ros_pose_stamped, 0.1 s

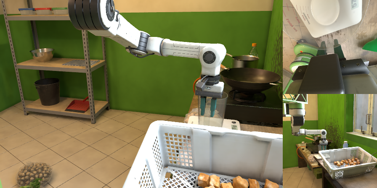R 733 -74 118, 0 0 -100, 60 -80 0, 26. Camera 100 -743 530, 43 83 -35, 88 -47 -2
pose: {position: {x: 0.7335, y: -0.0741, z: 0.1181}, orientation: {x: -0.949, y: -0.316, z: 0.001, w: 0.000}}
gripper: {position: 0.0259}

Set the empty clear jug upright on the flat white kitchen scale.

pose: {position: {x: 0.7336, y: -0.0739, z: 0.1168}, orientation: {x: -0.949, y: -0.316, z: 0.001, w: 0.000}}
gripper: {position: 0.0479}
